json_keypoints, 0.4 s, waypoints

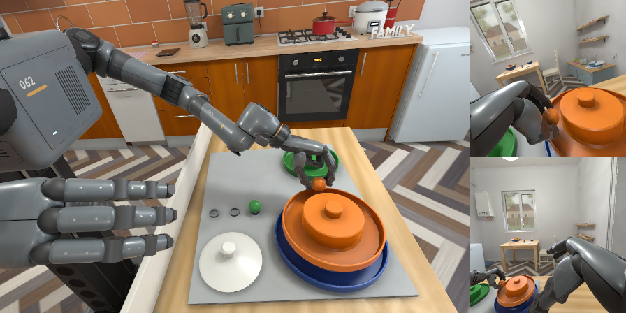R 427 -355 348, 54 54 -64, 84 -37 40, 96, tips 17 -13 122, 29 106 123, 6 107 125, -18 107 121. L 727 -88 113, 24 -39 -89, -97 -3 -24, 29, tips 17 -21 124, 25 -68 125, 6 -65 124, -14 -43 56. Camera 565 -531 531, -7 81 -59, 99 1 -10
{"right": {"points": [361.8, -420.3, 425.1, 378.3, -333.9, 325.0, 475.7, -376.9, 371.0], "thumb": [16.8, -12.7, 121.9], "index": [29.1, 106.0, 123.5], "middle": [5.6, 107.0, 124.6], "ring": [-18.0, 106.8, 121.1]}, "left": {"points": [699.1, -41.4, 219.9, 703.8, -88.9, 107.2, 750.9, -87.7, 119.1], "thumb": [16.8, -21.1, 123.9], "index": [25.4, -67.8, 124.8], "middle": [5.6, -64.7, 124.5], "ring": [-13.5, -42.6, 56.3]}}

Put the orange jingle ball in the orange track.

{"right": {"points": [361.7, -420.6, 425.1, 378.2, -334.2, 325.0, 475.5, -377.2, 371.1]}, "left": {"points": [698.7, -47.8, 198.9, 710.5, -95.1, 88.0, 743.3, -94.2, 96.3], "thumb": [17.8, -30.1, 121.9], "index": [25.4, -63.9, 123.8], "middle": [5.6, -59.7, 122.5], "ring": [-13.4, -42.7, 56.2]}}
